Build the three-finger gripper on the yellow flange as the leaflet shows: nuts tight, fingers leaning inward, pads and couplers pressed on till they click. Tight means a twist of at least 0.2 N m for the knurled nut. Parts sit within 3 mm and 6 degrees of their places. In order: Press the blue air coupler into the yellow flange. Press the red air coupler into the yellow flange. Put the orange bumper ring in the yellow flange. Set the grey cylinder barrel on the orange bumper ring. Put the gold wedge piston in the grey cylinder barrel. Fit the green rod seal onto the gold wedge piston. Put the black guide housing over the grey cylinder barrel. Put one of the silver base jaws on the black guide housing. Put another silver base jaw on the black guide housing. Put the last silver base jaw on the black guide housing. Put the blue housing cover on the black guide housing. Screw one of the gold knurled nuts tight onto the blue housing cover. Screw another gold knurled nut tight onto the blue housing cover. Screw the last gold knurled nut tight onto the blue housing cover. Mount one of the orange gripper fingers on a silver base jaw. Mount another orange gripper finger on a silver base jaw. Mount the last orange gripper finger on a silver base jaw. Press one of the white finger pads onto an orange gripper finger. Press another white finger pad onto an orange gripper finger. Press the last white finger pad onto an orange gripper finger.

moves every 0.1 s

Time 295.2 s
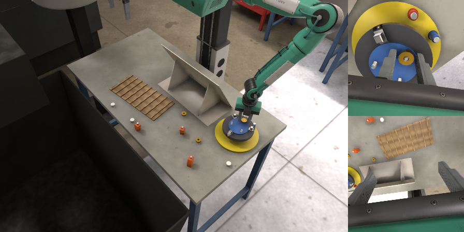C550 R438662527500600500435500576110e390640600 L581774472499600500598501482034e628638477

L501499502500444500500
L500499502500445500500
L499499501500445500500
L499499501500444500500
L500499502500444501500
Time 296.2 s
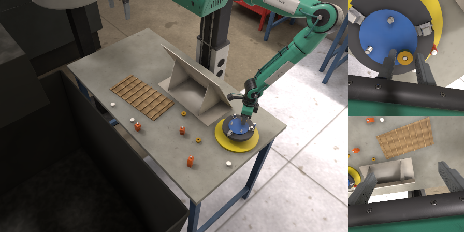C550 R438662527500600500435500576110e390640600 L581774472499600501531500595034e629638478

L500499502500501500466
hold
L500499502
hold
L500499503500512500500
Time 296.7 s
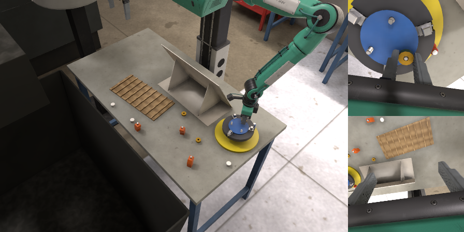C550 R438662527500600500435500576110e390640600 L581774472499600501532500595025e629638478

L500499503500534500500
L500499503500550500500
L500499502499555500500
L500499502499556500500e501503500
L500499502499556500500
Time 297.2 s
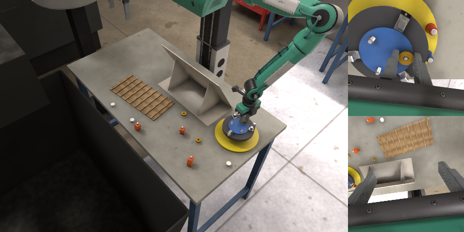C550 R438662527500600500435500576110e390640600 L581774472499600501591500540025e628638477

L500499502499556500500
L500499502499556500500
L500499502500556500500
L500499502500556500500
L500499502500556500500
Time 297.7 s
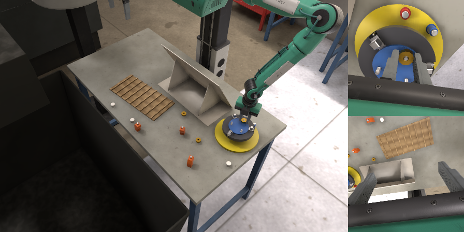C550 R438662527500600500435500576110e390640600 L581774472499600501581501442025e628638477

L500499502500556500500
L500499502500555500500
L500499502499555500500
L500499502499556500500
L500499503499556500500
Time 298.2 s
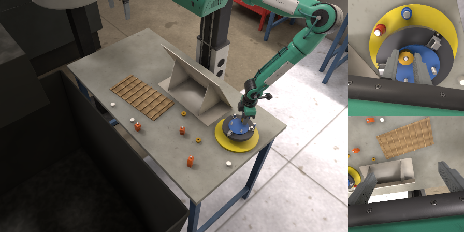C550 R438662527500600500435500576110e390640600 L581774472499600501492501400025e627638476

L500499503499556500500
L500499503500556500500e501503500
L500499503500556500500
L500499503500555501500
L500499503500555501500
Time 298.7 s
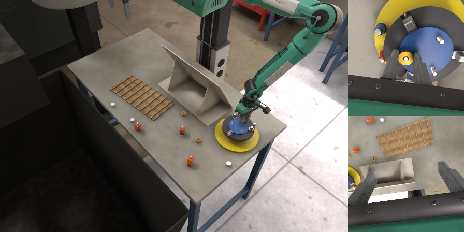C550 R438662527500600500435500576110e390640600 L581774472499600501411500455025e627638476

L500499503499556500500
L500499503499556501500
L500499503500556501500
L500499503500556500500
L500499503500555500500
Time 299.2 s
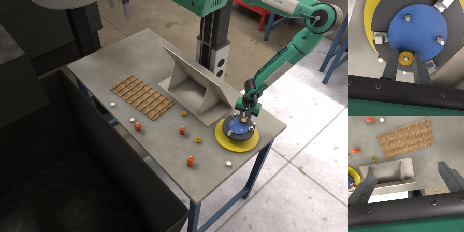C550 R438662527500600500435500576110e390640600 L581774472499600500416499554025e627637476

L500499503500555500500
L500499503500556500500
L500499503500544500500
L500499503500522500500
hold
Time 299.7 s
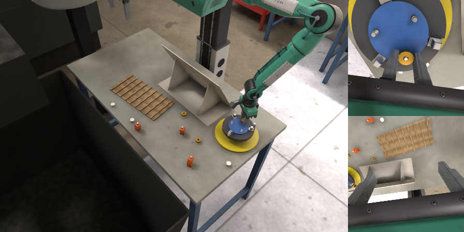C550 R438662527500600500435500576110e390640600 L581774472499600501480499598025e626637475

hold
L500499502500499500515
L500499502500499500509
hold
hold
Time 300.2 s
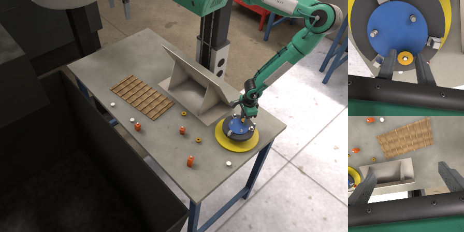C550 R438662527500600500435500576110e390640600 L581774472499600501480499598034e626637475

L500499501500496500500
L500499501500478500500
L501499502500459500500
L501499502500449500500
L500499502500447500500e503504502
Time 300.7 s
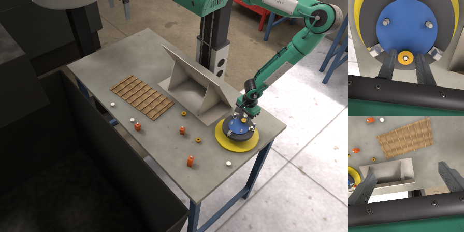C550 R438662527500600500435500576110e390640600 L581774472499600501435499576034e626637476

L500499501500447500500
L499498501500447500500
L501499502500447500500
L500499502500447500500
L500499502500447500500
